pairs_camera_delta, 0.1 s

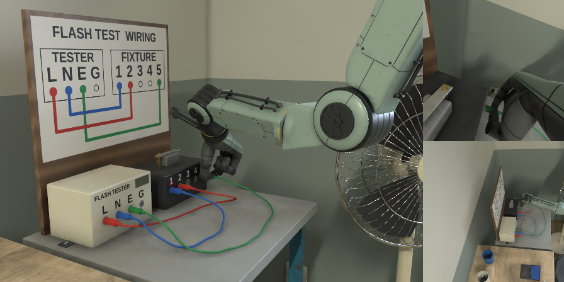R 1 101 1101, -22 91 36, 61 -16 77, 0, tips 21 43 128, 25 67 131, 8 54 76, -14 51 68. Base. Camera 1234, 0 -98 -20

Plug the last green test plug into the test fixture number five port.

position x=-9 y=-2 z=+5 rotation rx=+0.0 ry=+1.4 rz=+0.3 thumb thumb_x=+5 thumb_y=+20 thumb_z=-10 index index_x=+5 index_y=-21 index_z=-14 middle middle_x=+0 middle_y=-1 middle_z=+0 ring ring_x=+0 ring_y=-1 ring_z=+0 | base forward=+0 left=+0 turn_left=+0.0
